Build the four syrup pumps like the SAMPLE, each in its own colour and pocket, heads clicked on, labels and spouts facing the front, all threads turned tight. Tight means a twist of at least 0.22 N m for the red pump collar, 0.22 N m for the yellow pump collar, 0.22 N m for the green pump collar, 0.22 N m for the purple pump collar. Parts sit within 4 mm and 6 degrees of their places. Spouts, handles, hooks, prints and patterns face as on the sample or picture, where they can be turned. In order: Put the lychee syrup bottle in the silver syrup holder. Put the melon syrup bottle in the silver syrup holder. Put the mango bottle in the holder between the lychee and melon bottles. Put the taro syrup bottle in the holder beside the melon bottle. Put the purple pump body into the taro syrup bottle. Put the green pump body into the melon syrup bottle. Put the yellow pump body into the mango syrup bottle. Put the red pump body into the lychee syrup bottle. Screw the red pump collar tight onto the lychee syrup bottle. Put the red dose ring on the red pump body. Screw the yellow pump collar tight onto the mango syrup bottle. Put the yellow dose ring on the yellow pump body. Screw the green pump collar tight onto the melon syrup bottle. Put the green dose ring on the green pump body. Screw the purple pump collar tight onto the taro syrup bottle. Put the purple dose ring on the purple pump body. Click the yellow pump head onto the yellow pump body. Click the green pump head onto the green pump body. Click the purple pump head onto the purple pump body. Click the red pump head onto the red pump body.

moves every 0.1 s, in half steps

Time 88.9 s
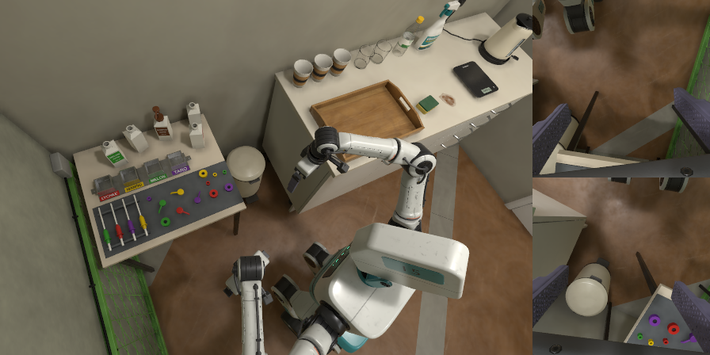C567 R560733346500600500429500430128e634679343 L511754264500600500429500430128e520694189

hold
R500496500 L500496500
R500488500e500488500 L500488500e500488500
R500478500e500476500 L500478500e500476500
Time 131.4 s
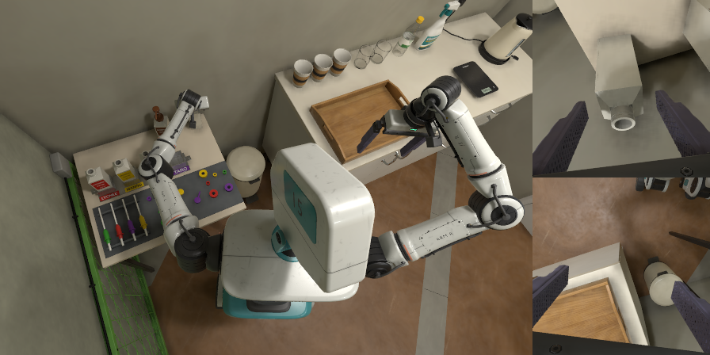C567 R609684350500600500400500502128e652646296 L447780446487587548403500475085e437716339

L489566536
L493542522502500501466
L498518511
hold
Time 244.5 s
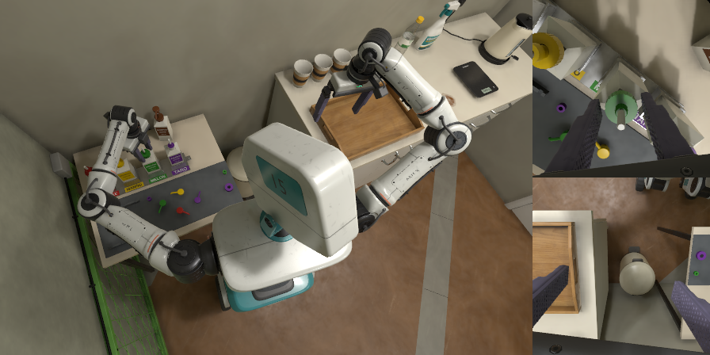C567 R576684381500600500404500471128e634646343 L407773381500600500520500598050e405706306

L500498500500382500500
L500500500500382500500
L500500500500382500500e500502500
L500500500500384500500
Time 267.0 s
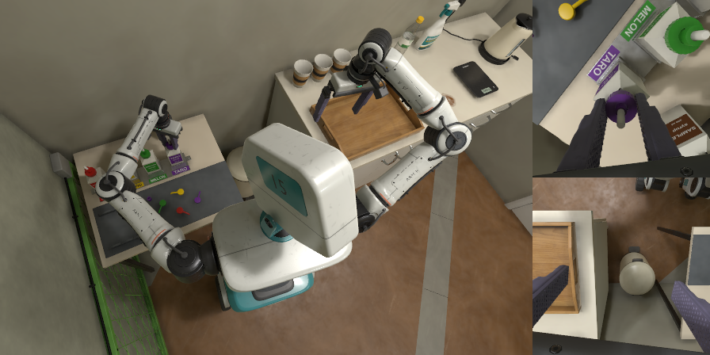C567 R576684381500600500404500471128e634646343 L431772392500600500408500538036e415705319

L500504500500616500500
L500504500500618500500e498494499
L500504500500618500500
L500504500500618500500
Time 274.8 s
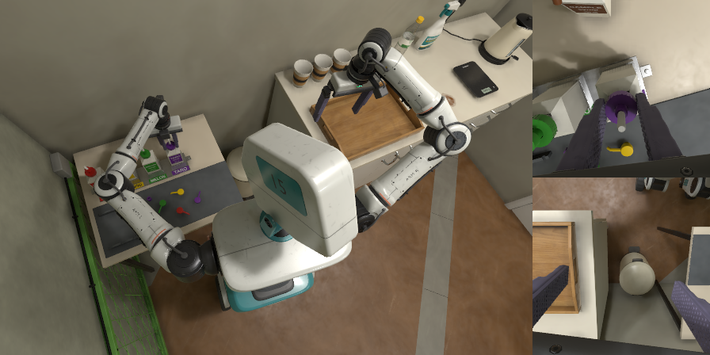C567 R576684381500600500404500471128e633646343 L431773392500600500596500529048e414704319

hold
hold
L499488502
L499466502e500478504
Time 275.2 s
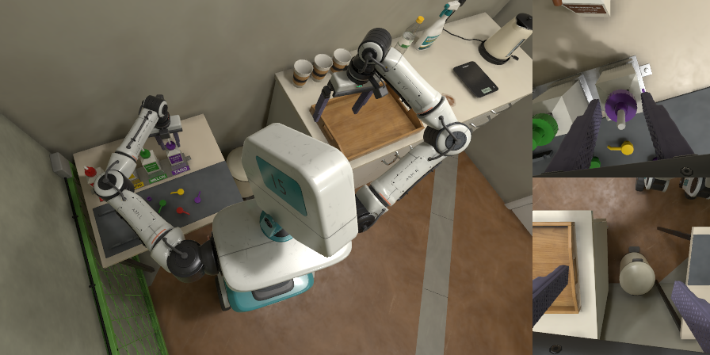C567 R576684381500600500404500471128e633646343 L431771392500600500596500529050e414703319

L500442500e498466503
L500426500
L496430491500498500480
L489448476500496500500
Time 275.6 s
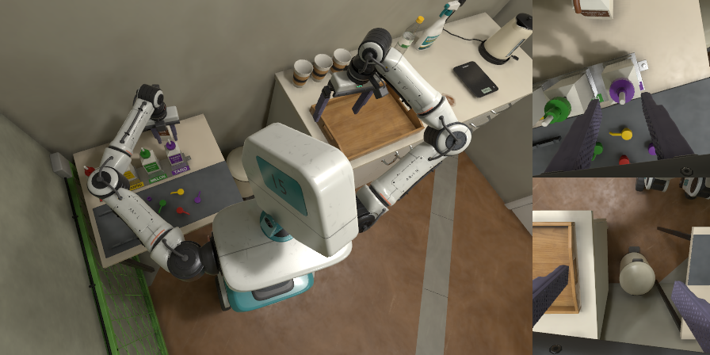C567 R576684381500600500404500471128e634646343 L430757391500600500596500530050e413696319

L478474456500494500500
L466498434500492500500
L458518420498492499500
L457534417498490499500
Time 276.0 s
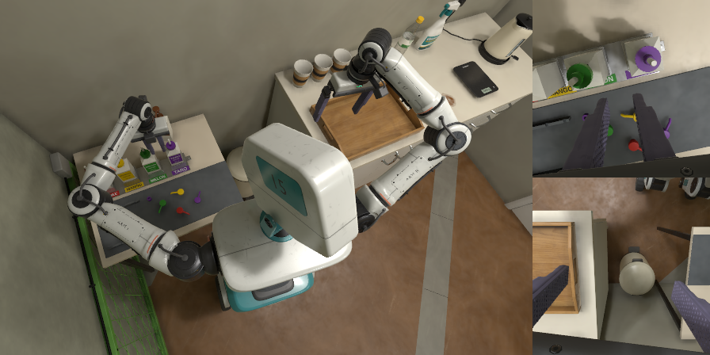C567 R576684381500600500404500471128e634646343 L423757376500600501594500535030e404697306

L460544421498490499500
L460552424498490499500
L463560427500490500500
L467566432499492502500
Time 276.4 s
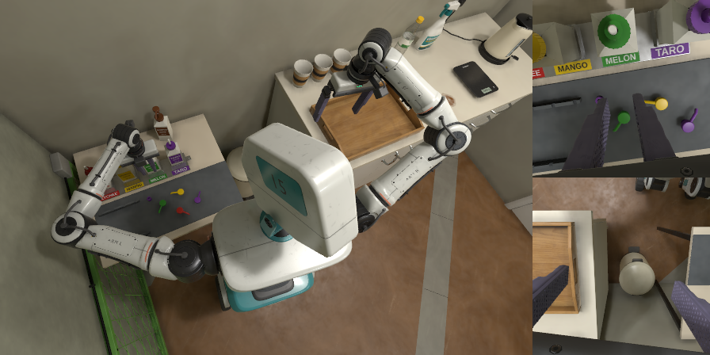C567 R576684381500600500404500471128e634646343 L414770359500600501591500542030e397701288

L470572439497492501500e488504443
L473578445498490499500e492508448
L476584455500490500500e495512462
L480590464500490500500e499516476
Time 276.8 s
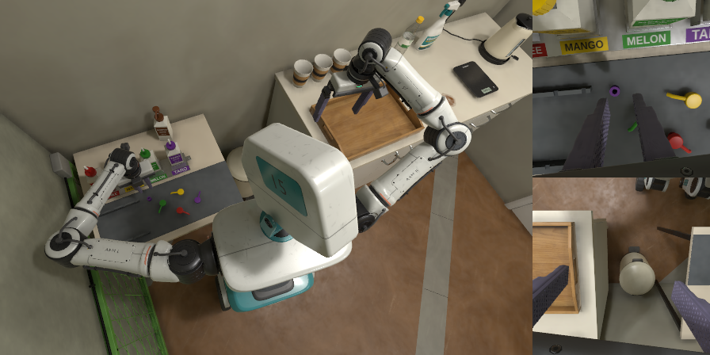C567 R576684381500600500404500471128e634646343 L409788348500600500587500549030e395703277

L488578478500492500500
L494560487500494500500
L499538494
L500516500
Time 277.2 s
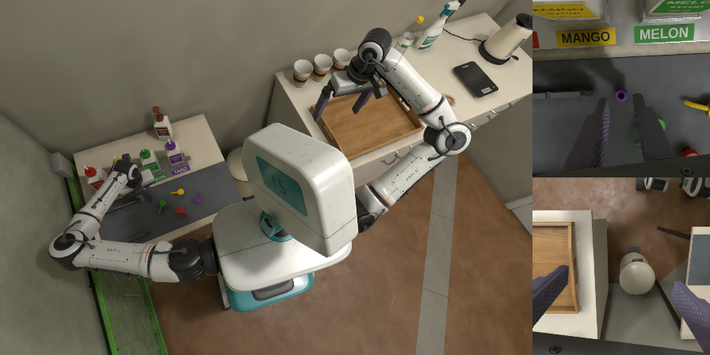C567 R576684381500600500404500471128e633646343 L407799345500600500585500552030e396706276

hold
hold
hold
L500524500
L498546499
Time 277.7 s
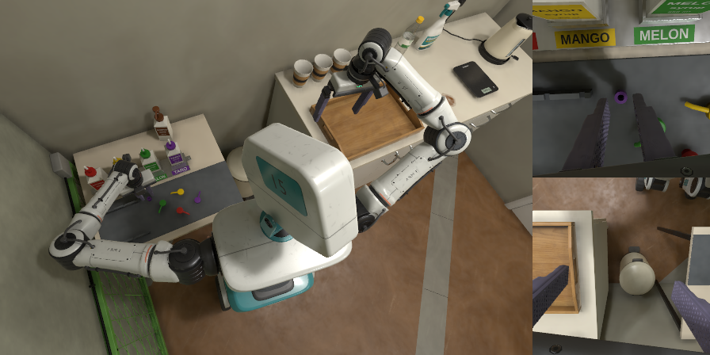C567 R576684381500600500404500471128e633646343 L407801346500600500585500552030e396707276

L500546500
L500534500
L500520500
hold
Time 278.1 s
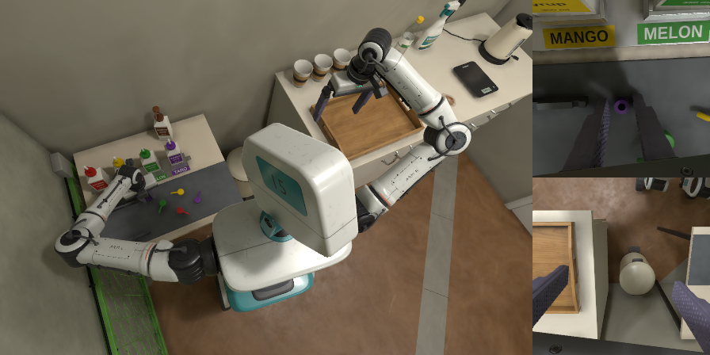C567 R576684381500600500404500471128e633646343 L407809345500600500585500552030e397710278

hold
L500498500500500500482
hold
hold
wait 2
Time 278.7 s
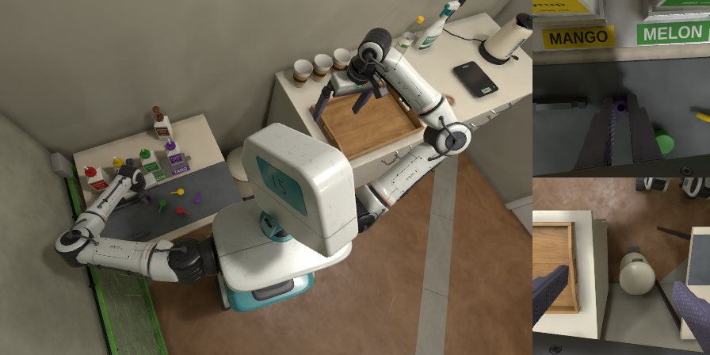C567 R576684381500600500404500471128e633646343 L407809345500600500585500552016e397710278

hold
L500496500
L500478500
L502454504
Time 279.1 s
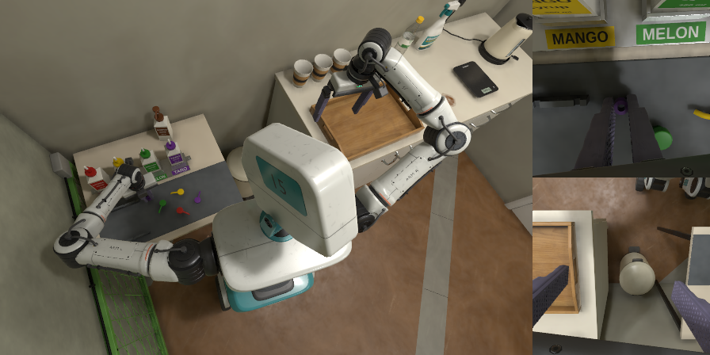C567 R576684381500600500404500471128e633646343 L407806346500600500586500552016e396709278

L509432515
L515420528
L521418541
L527418552
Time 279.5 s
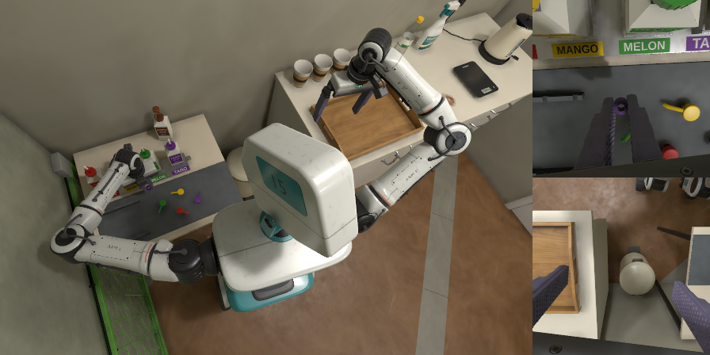C567 R576684381500600500404500471128e633646343 L411788353500600500586500552016e396706280

L528420557e508480552
L531424559
L532428562
L533430565
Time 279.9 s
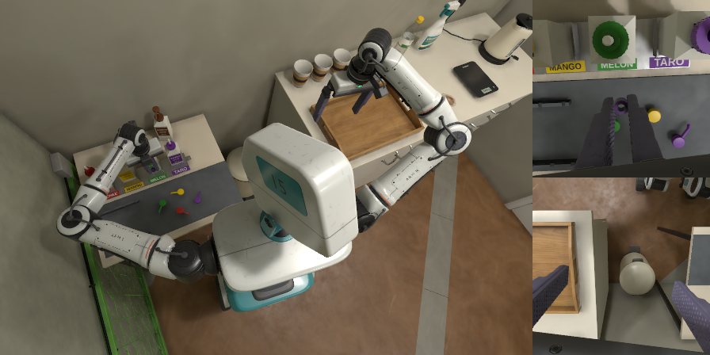C567 R576684381500600500404500471128e634646343 L418771366500600500585500552016e399702292

L533430565
L534432566
L535436569
L537440570
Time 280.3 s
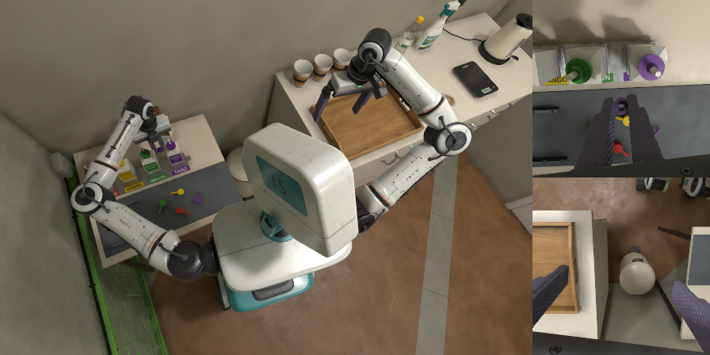C567 R576684381500600500404500471128e634646343 L426756381500600500585500552016e405697308

L533450565
L528464557
L519484538
L509500520
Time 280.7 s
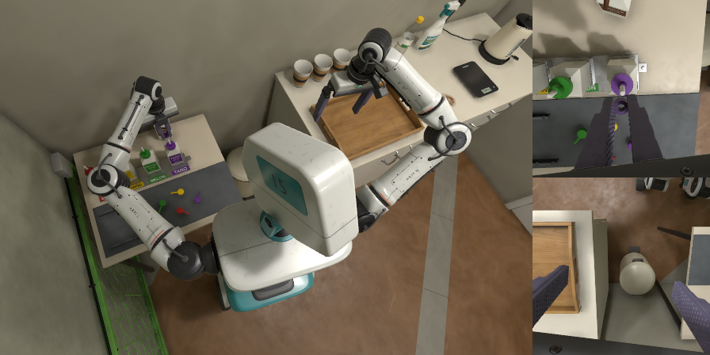C567 R576684381500600500404500471128e634646343 L431750392500600499586500552016e414694320

L503506507
Le500496500
L500502500
hold
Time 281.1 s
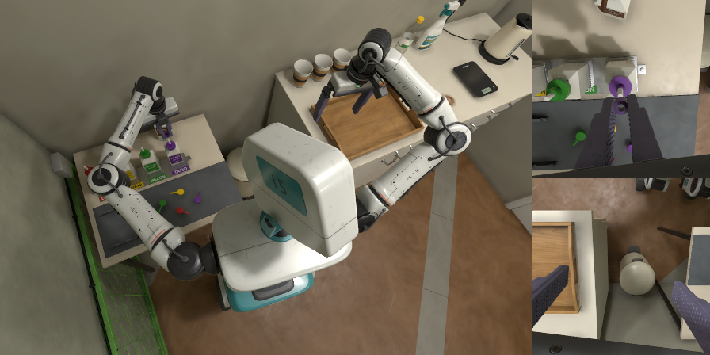C567 R576684381500600500404500471128e634646343 L431751392500600500586500552016e414693320

L498504499
L498518499
L498532499
L499534502
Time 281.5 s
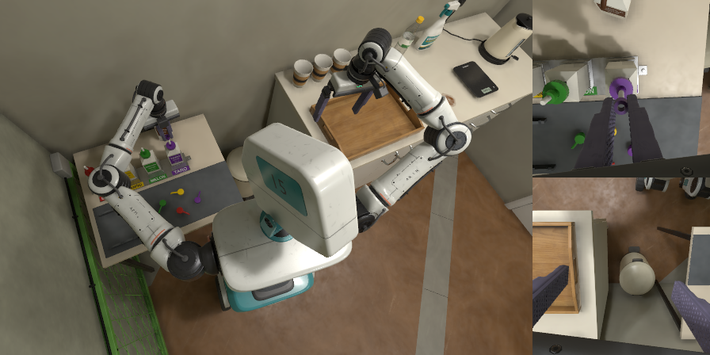C567 R576684381500600500404500471128e634646343 L431755392500600500586500552016e414695320

L500528500
L500526500
L500524500
L500524500
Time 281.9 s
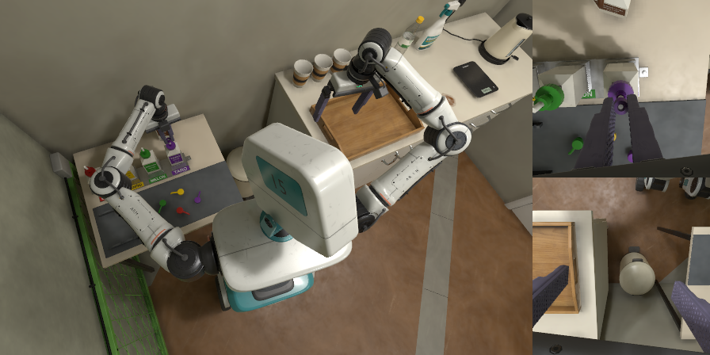C567 R576684381500600500404500471128e634646343 L431761392500600500586500552016e414698320

L498524499
L500522500
L500518500
L500512500
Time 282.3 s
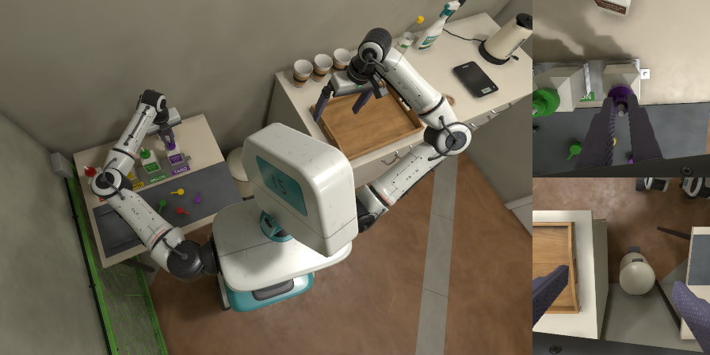C567 R576684381500600500404500471128e634646343 L431765392500600500585500552016e414700319

hold
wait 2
L500500500500498500514
hold
L500500500500500500500
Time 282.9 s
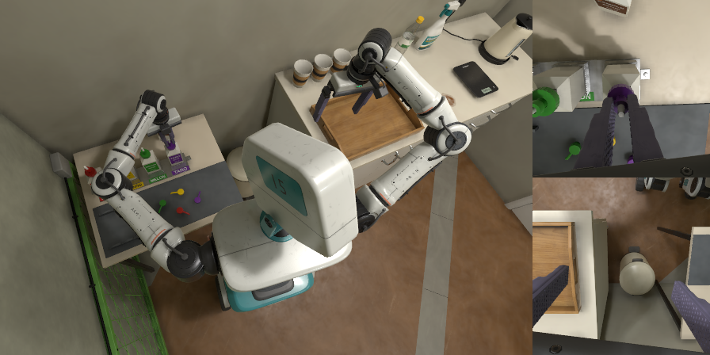C567 R576684381500600500404500471128e634646343 L431766392500600500585500553026e414700319

hold
L500496500
L500474500
L501450498500498500512e499472502
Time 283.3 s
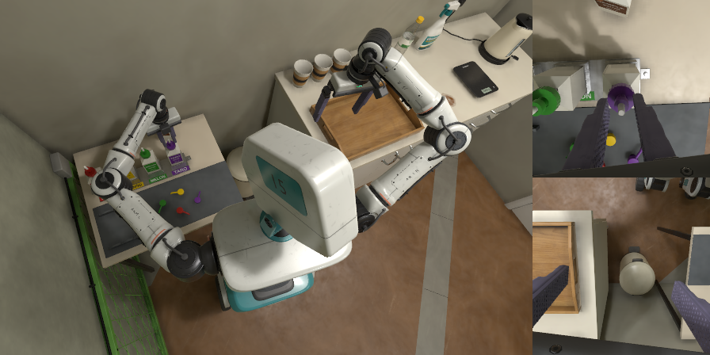C567 R576684381500600500404500471128e634646343 L431763392500600500585500552030e414699319

L502444489500490500500
L505454477500478500500
L511478455500470500500
L515502438500466500500
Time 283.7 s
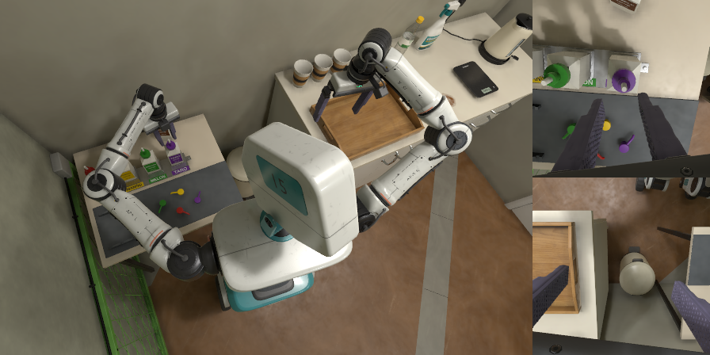C567 R576684381500600500404500471128e634646343 L432754387500600500576500564042e410695315

L515522434498464499500
L516534437498462499500
L515546438498462499500e473514453
L513550442498462499500
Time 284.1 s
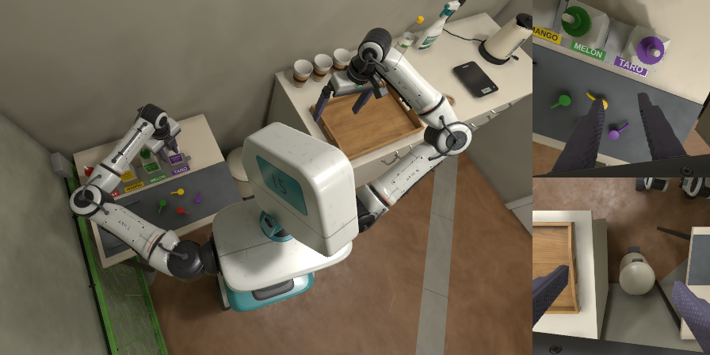C567 R576684381500600500404500471128e634646343 L436761373500600500555500583042e404699305

L512552446498462499500
L512556451500464500500
L510562457500464500500
L510564461498462499500
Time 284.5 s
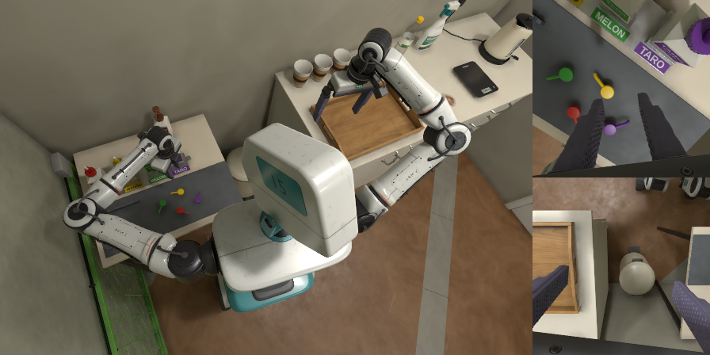C567 R576684381500600500404500471128e633646343 L438774362499600500529500596042e400703297

L509568466498462499500
L506570471500462500500
L505570477500464500500
L503568483500466500500
